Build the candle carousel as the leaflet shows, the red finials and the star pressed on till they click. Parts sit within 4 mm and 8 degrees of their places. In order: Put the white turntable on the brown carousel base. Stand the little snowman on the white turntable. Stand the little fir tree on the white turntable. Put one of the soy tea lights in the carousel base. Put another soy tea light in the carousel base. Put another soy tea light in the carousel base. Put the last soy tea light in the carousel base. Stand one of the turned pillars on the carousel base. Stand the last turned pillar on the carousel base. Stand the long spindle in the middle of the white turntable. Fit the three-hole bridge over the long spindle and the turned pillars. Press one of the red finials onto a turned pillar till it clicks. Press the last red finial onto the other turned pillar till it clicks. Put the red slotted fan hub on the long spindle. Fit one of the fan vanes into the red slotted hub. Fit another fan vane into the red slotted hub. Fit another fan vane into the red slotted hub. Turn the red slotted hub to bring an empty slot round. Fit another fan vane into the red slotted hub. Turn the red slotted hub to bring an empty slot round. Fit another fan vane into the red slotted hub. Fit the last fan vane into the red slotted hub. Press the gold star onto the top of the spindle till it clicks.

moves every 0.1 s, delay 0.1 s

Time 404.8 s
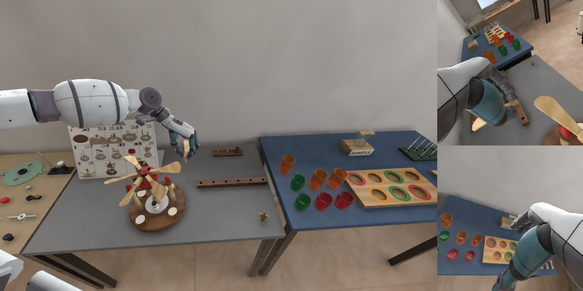C543 R636556326500600500531500595119t521486652i530630654m506630655e653495188 L462630386502599484400502504008t521456653i534428654m508428654e359547326 E518542

L467468485500507500500
L461479482500508500500
L456490480501510500500
L454499479501510500500
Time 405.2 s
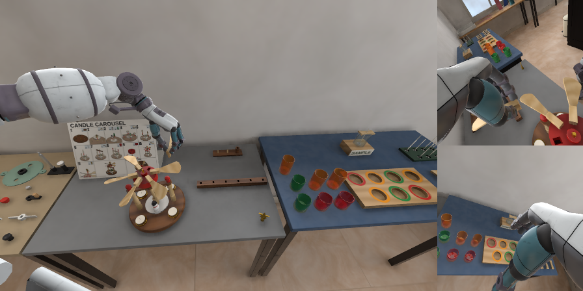C543 R636556326500600500531500595119t521486652i530630654m506630655e653495188 L447617380501599485401503514008t521456653i534428654m508428654e349545316 E518542

L458507480501509500500
L465511484500508500500
L477514490500506500500
L489513496
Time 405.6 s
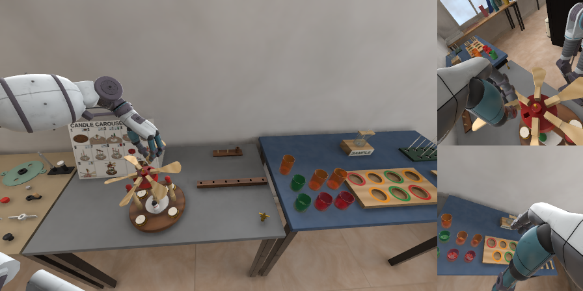C543 R636556326500600500531500595119t521486652i530630654m506630655e653495188 L432619373500599488403503526008t521456653i534428654m508428654e342545304 E518542

L497508499t503473489i497513495m500513494
Lt502479493i498510497m500510496
L500501500
Lt502480493m499510495
